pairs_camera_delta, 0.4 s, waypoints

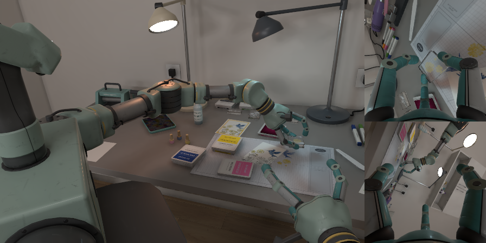R 240 128 592, -3 -42 91, -7 -91 -42, 137, tips 0 -77 146, 66 38 147, -66 39 146. L 402 55 982, 75 65 15, -50 69 -52, 51, tips 0 38 147, 20 -12 143, -33 -21 146. Camera 1309, -8 -90 -43

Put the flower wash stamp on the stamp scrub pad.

R: position x=+0 y=+0 z=+0 thumb thumb_x=+0 thumb_y=-1 thumb_z=+0 index index_x=+0 index_y=+0 index_z=+0 middle middle_x=+0 middle_y=+0 middle_z=+0 | L: position x=-14 y=-27 z=-10 grip=-15 thumb thumb_x=+0 thumb_y=-10 thumb_z=-2 index index_x=+0 index_y=+0 index_z=+0 middle middle_x=+10 middle_y=+14 middle_z=-4
